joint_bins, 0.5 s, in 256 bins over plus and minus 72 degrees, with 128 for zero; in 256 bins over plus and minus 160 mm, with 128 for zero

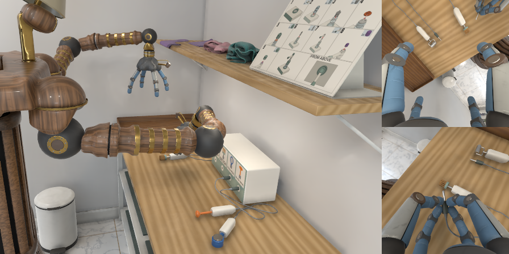R joints 19 85 -93 84 -66 61 -98, 677 168 900, -20 56 -80, 86 -30 -42, 19, tips 0 -19 176, 17 0 175, 3 19 176, -20 -4 177. L joints 70 110 -78 97 111 -98 120, 638 451 1148, 0 0 -100, 0 -100 0, 195, tips 0 110 179, 110 0 179, 0 -110 179, -110 0 179. Torso joints 222. Base. Camera -26 -1166 1559, 48 81 -34, 87 -49 5

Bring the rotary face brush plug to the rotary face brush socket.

139 146 112 154 102 95 200 6 128 128 128 128 128 128 128 128 128 128 128 128 128 128 128 128 128 128 128 255 128 128 128 128 128 128 128 128 128 128 128 128 129 128 128 128
